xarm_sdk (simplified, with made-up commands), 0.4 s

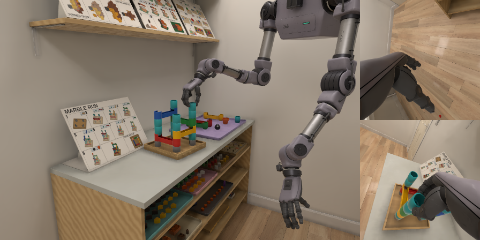R 497 -240 985, 0 8 -100, 99 14 1, 32, tips 15 23 124, 23 71 125, 5 68 125, -12 43 56, -28 40 51. L 323 352 662, -40 37 -84, -91 -28 31, 96, tips 15 12 123, 26 -105 124, 5 -106 125, -16 -106 122, -40 -102 103. Base. Camera 1020 961 1224, -34 -91 -24, -94 35 0
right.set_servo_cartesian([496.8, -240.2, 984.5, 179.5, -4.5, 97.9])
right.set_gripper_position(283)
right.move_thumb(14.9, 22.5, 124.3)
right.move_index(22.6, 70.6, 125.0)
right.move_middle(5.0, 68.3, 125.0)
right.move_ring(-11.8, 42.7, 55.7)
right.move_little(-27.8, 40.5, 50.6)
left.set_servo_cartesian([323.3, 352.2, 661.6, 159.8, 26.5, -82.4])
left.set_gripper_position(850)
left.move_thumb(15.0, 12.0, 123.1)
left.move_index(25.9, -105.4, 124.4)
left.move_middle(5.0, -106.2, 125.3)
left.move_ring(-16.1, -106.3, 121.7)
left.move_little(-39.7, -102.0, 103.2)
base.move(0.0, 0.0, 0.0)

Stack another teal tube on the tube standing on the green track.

right.set_servo_cartesian([496.8, -240.0, 982.2, 179.5, -4.4, 97.9])
right.set_gripper_position(302)
right.move_thumb(14.9, 21.4, 124.3)
right.move_index(22.6, 71.7, 125.0)
right.move_middle(5.0, 69.3, 125.1)
right.move_ring(-11.5, 41.9, 56.4)
right.move_little(-27.6, 40.6, 50.5)
left.set_servo_cartesian([323.1, 352.1, 661.6, 159.8, 26.5, -82.4])
base.move(0.1, -0.2, 0.0)
